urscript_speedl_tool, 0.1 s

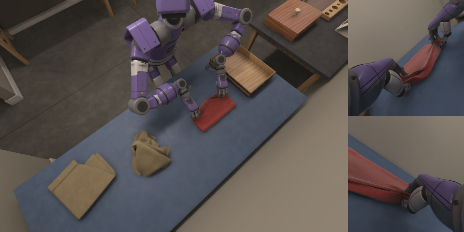R 111 1037 442, 20 93 -32, 49 -37 -79, 5, tips 17 43 121, 21 64 126, 4 62 125, -12 58 122. L 282 1038 588, 6 93 -37, -15 37 92, 3, tips 18 -44 121, 24 -62 126, 4 -61 125, -13 -58 123. Base. Camera 1059, -3 92 38, 100 3 0

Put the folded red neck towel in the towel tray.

speedl(in_tool([0.000, 0.000, 0.000, 0.00, 0.00, 0.00]), a=5) # right
rq_move(255) # right
set_thumb([0.000, 0.009, 0.002]) # right
set_index([0.000, 0.000, 0.000]) # right
set_middle([0.000, 0.000, 0.000]) # right
set_ring([0.000, 0.000, 0.000]) # right
speedl(in_tool([0.000, 0.000, 0.000, 0.00, 0.00, 0.00]), a=5) # left
rq_move(255) # left
set_thumb([0.000, 0.000, 0.000]) # left
set_index([0.000, 0.000, 0.000]) # left
set_middle([0.000, 0.000, 0.000]) # left
set_ring([0.000, 0.000, 0.000]) # left
set_base([0.000, 0.000, 0.00])
